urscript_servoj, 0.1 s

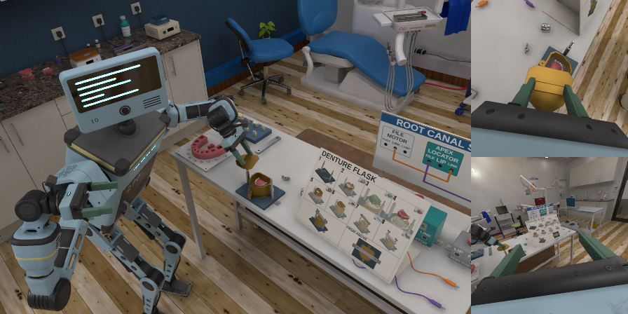R joints 49 60 59 138 -78 83 11, 326 -369 1274, 87 48 -7, 48 -86 13, 110. L joints 102 50 -58 129 -116 98 61, 499 210 1009, 52 -6 -85, -13 -99 -1, 56. Torso joints 388. Base. Camera 987 -943 1969, -34 72 -61, 93 35 -9
servoj([0.8619, 1.0544, 1.0314, 2.4107, -1.3549, 1.4539, 0.1891]) # right
rq_move(0) # right
servoj([1.7828, 0.8765, -1.0075, 2.2479, -2.0184, 1.7182, 1.0592]) # left
rq_move(126) # left
set_torso([0.388])
set_base([0.000, 0.000, 0.0000])

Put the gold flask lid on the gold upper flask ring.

servoj([0.8627, 1.0547, 1.0328, 2.4105, -1.3534, 1.4545, 0.1893]) # right
servoj([1.8277, 0.8082, -1.0611, 2.2106, -2.0663, 1.8053, 1.2316]) # left
rq_move(149) # left
